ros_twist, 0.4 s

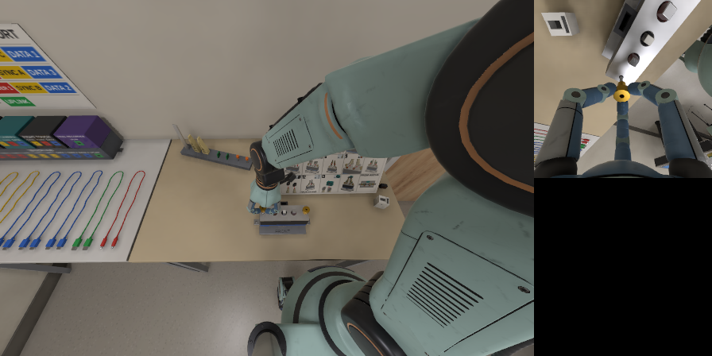R 268 223 151, -8 9 -99, -100 -3 8, 19, tips 0 -20 146, 15 8 146, -14 7 146. Base. Head 0 58. Camera 37 210 705, 53 0 -85, 0 -100 0

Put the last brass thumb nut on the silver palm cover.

twist: {linear: {x: 0.003, y: 0.001, z: -0.011}, angular: {x: 0.00, y: 0.02, z: 0.00}}
gripper: {position: 0.004}
thumb: {thumb_x: 0.000, thumb_y: 0.000, thumb_z: 0.000}
index: {index_x: 0.000, index_y: 0.000, index_z: 0.000}
middle: {middle_x: 0.000, middle_y: 0.000, middle_z: 0.000}
cmd_vel: {linear: {x: 0.000, y: 0.000}, angular: {z: 0.000}}
head: {pan: 0.00, tilt: 0.00}
